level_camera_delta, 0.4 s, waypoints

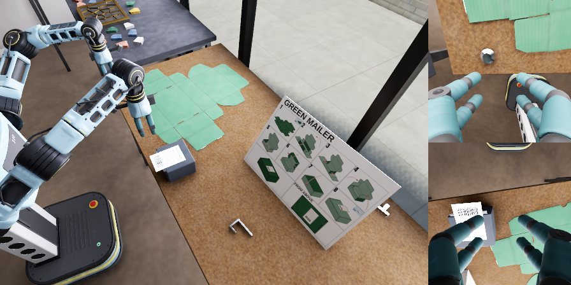R -243 664 588, 0 100 0, -38 0 92, 46, tips 19 -29 131, 19 33 132, -19 33 132, -19 -33 132. L -486 737 971, 0 100 0, 48 0 -88, 48, tips 19 31 131, 19 -34 132, -19 -34 132, -19 34 132. Base. Camera 1629, 0 79 61, 100 1 0

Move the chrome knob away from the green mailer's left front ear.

R500500500500500500483t500507499i500489499m500489499r500511499 L512543531501493499483t500490498i500512498m500512498r500488498
